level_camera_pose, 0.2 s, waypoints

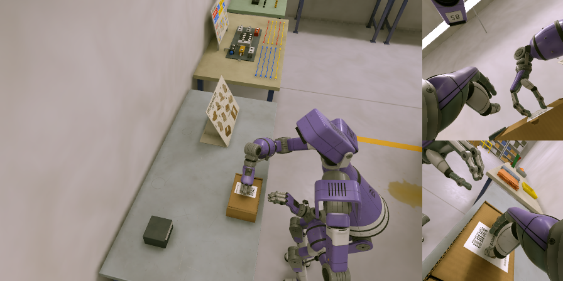R 224 1327 968, -1 100 0, -25 -1 -97, 36, tips 13 22 125, 21 72 125, 4 74 126, -13 72 121. L 327 1270 869, -94 26 24, 25 97 -7, 20, tips 16 -29 125, 21 -64 125, 4 -64 125, -12 -64 121. Base. Camera 2202, 1 71 71, 100 -2 0
R556832492499600500475499403036t500500500i500500500m500500500r500500500 L582818467406526524525597493020t500500500i500500500m500500500r500500500 B500500500

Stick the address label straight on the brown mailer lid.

R561833491500600500475500403037t503500500m500500501 L582818467406526524525597494020r500501500
